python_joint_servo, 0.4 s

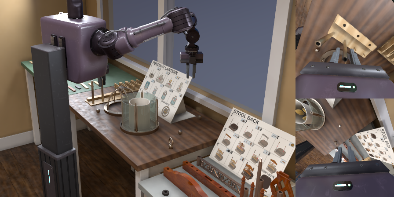R joints 128 52 -132 97 -77 21 86, 500 -332 368, 0 0 -100, 68 -73 0, 18. L joints 88 47 -124 67 -56 11 39, 532 399 133, -1 1 -100, 97 26 0, 32. Torso joints 929. Base. Camera -988 -1392 990, 68 62 -38, 67 -74 0
right.servo_j([2.235, 0.908, -2.302, 1.687, -1.343, 0.361, 1.501])
right.gripper.move(0.018)
left.servo_j([1.530, 0.823, -2.163, 1.174, -0.981, 0.196, 0.684])
left.gripper.move(0.032)
torso.move(0.929)
base.move(0.000, 0.000, 0.000)

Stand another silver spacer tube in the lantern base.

right.servo_j([2.235, 0.907, -2.302, 1.685, -1.343, 0.361, 1.500])
left.servo_j([1.531, 0.822, -2.162, 1.175, -0.983, 0.196, 0.685])
left.gripper.move(0.000)
